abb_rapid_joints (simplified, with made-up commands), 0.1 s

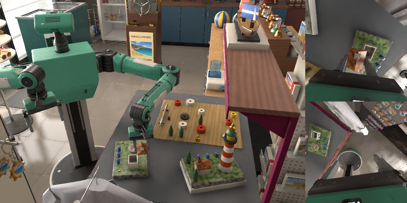R joints 118 35 -97 97 -66 96 -129, 565 -150 341, 0 1 -100, 19 -98 -1, 110. L joints 86 42 -89 94 87 -89 37, 627 228 111, 0 1 -100, -26 -97 -1, 51. Torso joints 609. Base. Camera 1501 -85 954, -78 33 -53, 41 91 -2
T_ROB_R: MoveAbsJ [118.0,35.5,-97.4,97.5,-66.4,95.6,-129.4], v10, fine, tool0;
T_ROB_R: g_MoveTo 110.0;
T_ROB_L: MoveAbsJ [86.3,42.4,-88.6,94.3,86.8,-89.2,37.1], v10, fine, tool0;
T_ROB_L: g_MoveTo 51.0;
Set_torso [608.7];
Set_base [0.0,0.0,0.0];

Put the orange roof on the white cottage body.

T_ROB_L: MoveAbsJ [85.6,38.7,-88.2,94.1,86.2,-88.9,36.0], v300, fine, tool0;
T_ROB_L: g_MoveTo 41.3;
